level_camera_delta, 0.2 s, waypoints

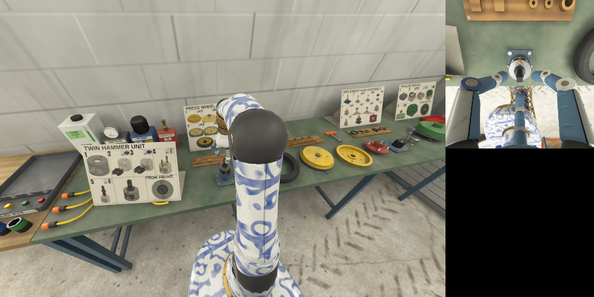R 10 503 517, -1 100 5, 95 2 -30, 46, tips 0 -31 147, 27 16 147, -27 16 147. Base. Camera 1557, 0 66 75, 100 0 0

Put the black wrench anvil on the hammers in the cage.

R499473507514500503518t500489500i509505500m491505500 B500500500
